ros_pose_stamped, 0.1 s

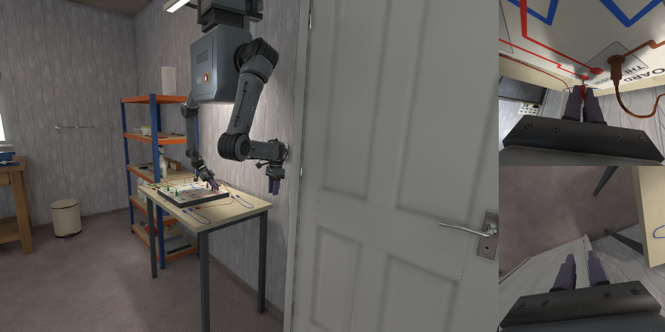R 218 -118 989, -4 3 -100, 4 100 3, 25. L 157 432 877, 39 -59 -70, 83 56 0, 11. Base. Camera -493 -1053 1355, 51 84 -20, 85 -52 2
right_pose: {position: {x: 0.2180, y: -0.1182, z: 0.9890}, orientation: {x: -0.019, y: -1.000, z: -0.014, w: 0.020}}
right_gripper: {position: 0.0255}
left_pose: {position: {x: 0.1570, y: 0.4315, z: 0.8770}, orientation: {x: 0.435, y: 0.815, z: -0.181, w: 0.339}}
left_gripper: {position: 0.0112}
base: {forward: 0.0000, left: 0.0000, turn_left: 0.000}

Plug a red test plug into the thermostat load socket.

right_pose: {position: {x: 0.2180, y: -0.1181, z: 0.9891}, orientation: {x: -0.019, y: -1.000, z: -0.014, w: 0.020}}
left_pose: {position: {x: 0.1574, y: 0.4318, z: 0.8700}, orientation: {x: 0.435, y: 0.815, z: -0.180, w: 0.339}}
left_gripper: {position: 0.0004}
base: {forward: 0.0000, left: 0.0001, turn_left: 0.000}
